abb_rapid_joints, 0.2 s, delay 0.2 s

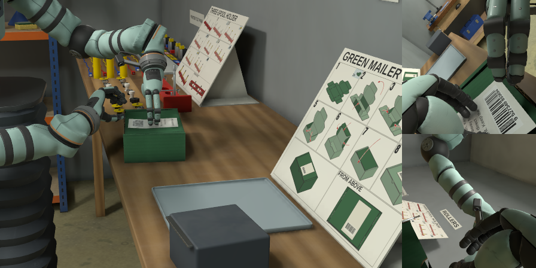R joints -14 17 -30 111 -62 31 32, 331 -16 102, 73 57 -37, 0 54 84, 20, tips 13 23 105, 17 55 105, 4 56 105. L joints 43 24 -47 95 89 -80 -8, 402 -24 79, 0 -3 -100, -3 100 -3, 30, tips 13 -18 105, 18 -60 106, 4 -61 105. Torso joints 349. Base. Camera 284 -1376 446, 16 94 -29, 99 -17 0
T_ROB_R: MoveAbsJ [-13.5,16.8,-29.7,111.4,-62.2,31.1,32.1], vmax, fine, tool0;
T_ROB_R: g_MoveTo 20.4;
T_ROB_R: Set_thumb [13.0,22.6,104.9];
T_ROB_R: Set_index [17.5,55.3,105.3];
T_ROB_R: Set_middle [3.8,55.8,104.8];
T_ROB_L: MoveAbsJ [43.3,23.7,-47.3,94.7,89.2,-80.4,-8.2], vmax, fine, tool0;
T_ROB_L: g_MoveTo 30.0;
T_ROB_L: Set_thumb [12.5,-18.0,104.7];
T_ROB_L: Set_index [17.8,-60.5,105.7];
T_ROB_L: Set_middle [3.7,-60.7,105.0];
Set_torso [348.9];
Set_base [0.0,0.0,0.0];

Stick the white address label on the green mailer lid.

T_ROB_R: MoveAbsJ [-17.5,23.8,-28.0,120.1,-61.1,27.7,38.8], vmax, fine, tool0;
T_ROB_R: g_MoveTo 47.1;
T_ROB_R: Set_thumb [13.0,8.8,104.4];
T_ROB_R: Set_index [17.5,69.9,105.4];
T_ROB_R: Set_middle [3.8,69.9,105.3];
T_ROB_L: MoveAbsJ [42.2,23.6,-47.4,95.1,88.1,-79.5,-8.2], vmax, fine, tool0;
T_ROB_L: g_MoveTo 30.8;
T_ROB_L: Set_thumb [12.6,-17.0,105.2];
T_ROB_L: Set_index [17.7,-60.4,105.8];
T_ROB_L: Set_middle [3.7,-61.1,105.0];
